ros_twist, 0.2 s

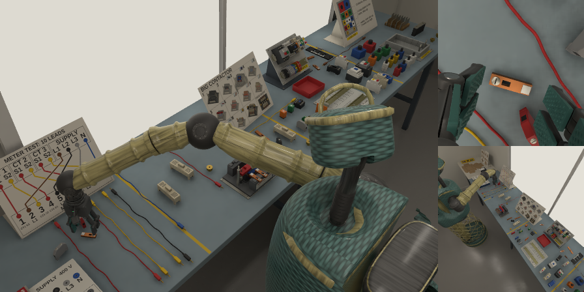R 823 321 62, 0 0 -100, 81 59 0, 66. Base. Camera -178 663 1298, 51 -54 -67, -73 -69 0

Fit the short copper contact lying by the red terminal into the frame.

twist: {linear: {x: -0.001, y: -0.004, z: -0.108}, angular: {x: 0.00, y: 0.01, z: -0.05}}
gripper: {position: 0.066}
cmd_vel: {linear: {x: 0.000, y: 0.000}, angular: {z: 0.00}}
